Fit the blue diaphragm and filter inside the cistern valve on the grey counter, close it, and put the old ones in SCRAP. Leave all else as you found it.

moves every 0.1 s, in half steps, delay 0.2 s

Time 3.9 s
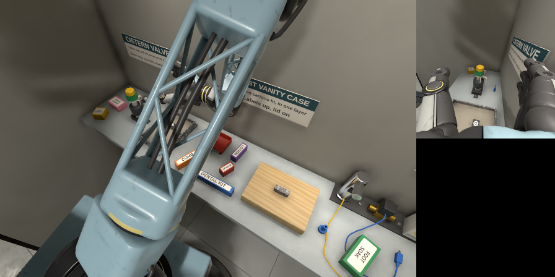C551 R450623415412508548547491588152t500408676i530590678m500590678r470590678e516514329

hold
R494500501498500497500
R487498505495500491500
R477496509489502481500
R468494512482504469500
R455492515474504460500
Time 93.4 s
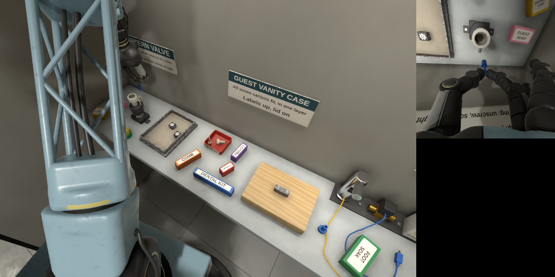C551 R413636445498598519415488552000t500487675i530599675m500510678r470599674e454508345

R481484453497504499500
R489508474
R494522490
R498520497
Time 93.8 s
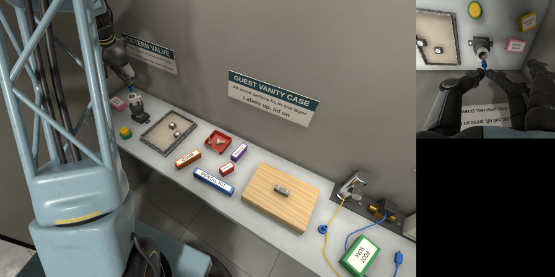C551 R408629434499598518417489555000t500487675i530595676m500510678r470595676e452498334

hold
hold
hold
R498510501
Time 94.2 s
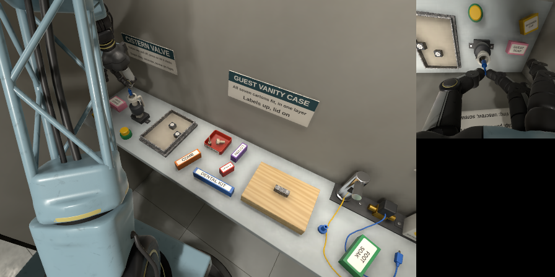C551 R408633433499599517417489555000t500487675i530595676m500510678r470595676e451499335

R498522501
R498528501
R500526500
R500520500
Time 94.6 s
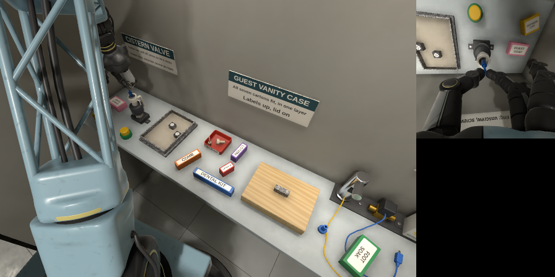C551 R408636433499599517417489555000t500487675i530595676m500510678r470595676e450500336

R500514500
R502508499
hold
hold
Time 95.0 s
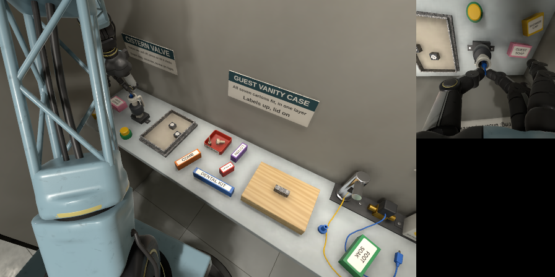C551 R407640433499599517417489555000t500487675i530595676m500510678r470595676e450502338

hold
R500500500t500510495i500501500m500485493r500501499
R500504500t500516492i500503499m500475487r500503498
R499508498t500519490i500501499m500471484r500502499
R499510498t500519491i500499500r500501500
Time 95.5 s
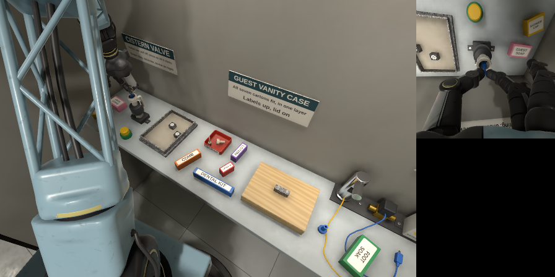C551 R408640433499599517417489555000t500487675i530595676m500510678r470595676e450502338

R500512500m500470484r500499501
R500514500i500499501r500498501
R500514500
R499514498
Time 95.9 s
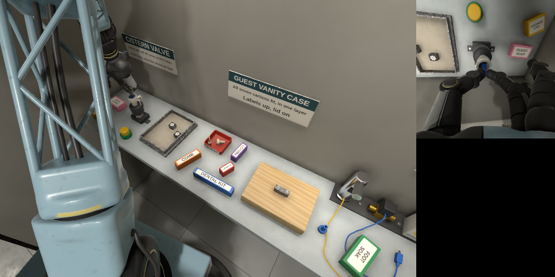C551 R407641433499599517417489555000t500488674i530596676m500510677r470597676e449502339

R499514498
hold
hold
hold
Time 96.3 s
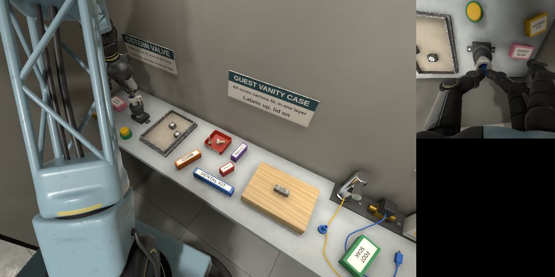C551 R407644433499598517417489555000t500488674i530595676m500510677r470595676e449503340

R500502500t500509496m500484493
R500500500t500501500m500499500
Rt500499500m500501500
hold
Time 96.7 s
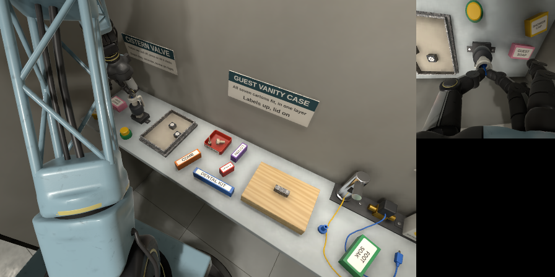C551 R407644433499598517417489555000t500488675i530595676m500510678r470595676e449503340

Rt500499499m500500499
R500500500m500500499
Rt500495500i500502499m500505500r500502499
Rt500491501i500515492m500508500r500515492
Ri500520488r500519489
Rt500496501i500520487r500519488
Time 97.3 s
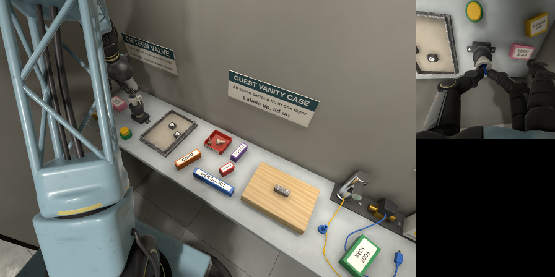C551 R407644433499599517417489555007t500484675i530596676m500514678r470596676e449504340

R500494500i500515489m500501500r500516489
R500480500i500511492r500511491
R497472502497500495500r500507494
R489472509491500485500i500503497r500504497
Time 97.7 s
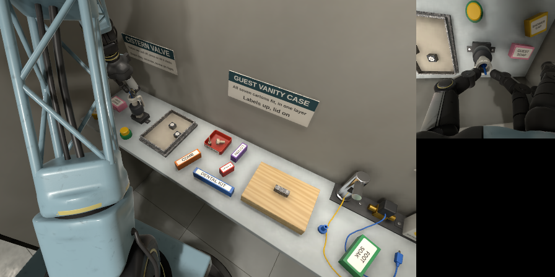C551 R407643433499599517417489555018t500478676i530619661m500520678r470619662e449503340

R482482517488500479500
R481496518489500481500i500503497r500501499
R486502515493500488500
R492502507497500495500
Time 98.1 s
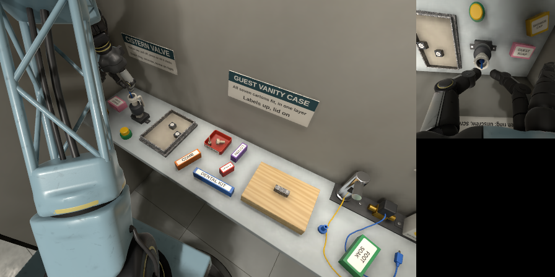C551 R405638435509599511416502555018t500478676i530621661m500520678r470625657e444505341

R498500501499500498500i500505496
hold
R500500500i500503497
R500502500
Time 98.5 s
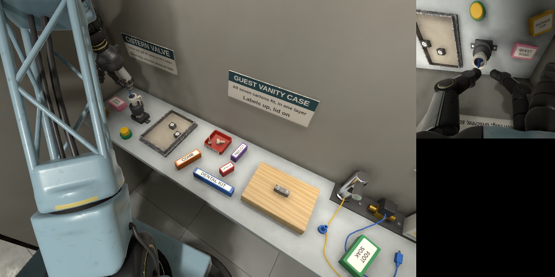C551 R404638437513599508417506555018t500478676i530623658m500520678r470624657e440508344

R500504500
R500508500499500498500
R500510500
R500508500
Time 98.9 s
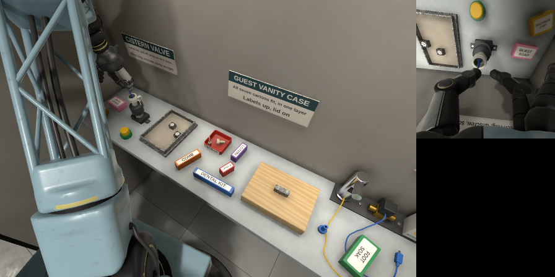C551 R403639437513599508417507555018t500478676i530625656m500520678r470624657e440509344

R499506498
R498506497
R495508496
R498508497
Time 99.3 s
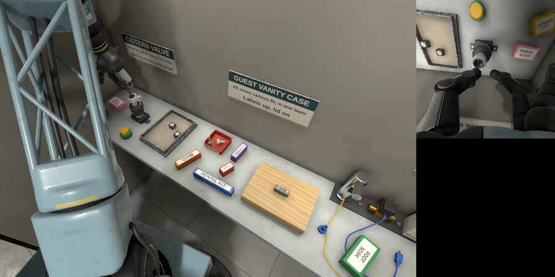C551 R403641437514599508417507555018t500479676i530625656m500520678r470624657e439510345

R499510498
R500512500t500499501
R500514500
R499516498
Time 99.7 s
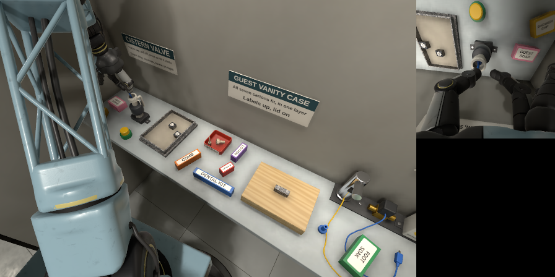C551 R403641436514599508417508555017t500479675i530625656m500520678r470624657e439510345

R500500500500500500500
R497498499t500498501
hold
hold
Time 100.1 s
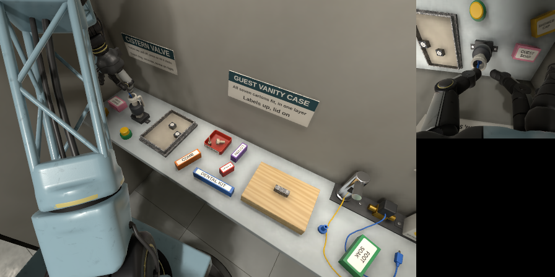C551 R403641437515599507416508554018t500478676i530625656m500520678r470624657e439510346

hold
hold
R498486497499502503500t500497500m500502500
R499472494
R500472493499502503500t500498500
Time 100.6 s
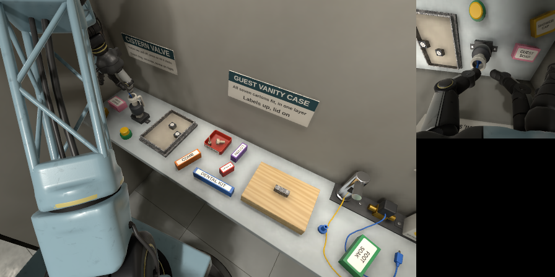C551 R403641437514599507416508554019t500478676i530625656m500520678r470624657e439510346

R504482491499506503500t500500499
R506488487494520506500t500501500
R508490482492532510500
R511492475489544513500
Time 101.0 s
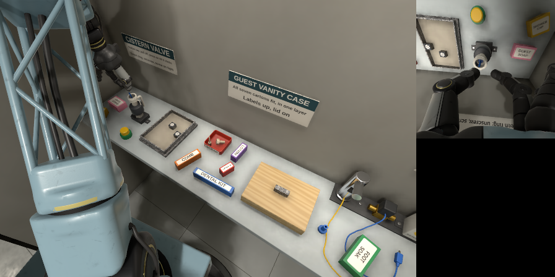C551 R403636435512599506419507558023t500476676i530625656m500521678r470624657e440508343

R514494469487552517500
R518494464487556522500
R520494463490558522500
R521494464493558523500
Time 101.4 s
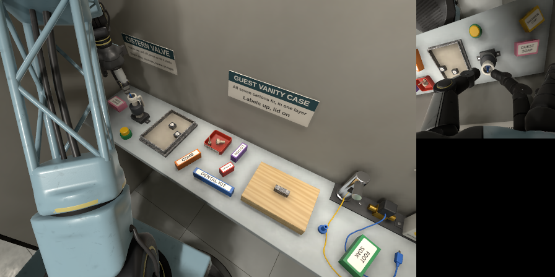C551 R405635429502600495443505582022t500476676i530625656m500522678r470624657e444506342

R518496468495556524500
R517498474496556525500
R514500476498556524500
R511500479503556524500
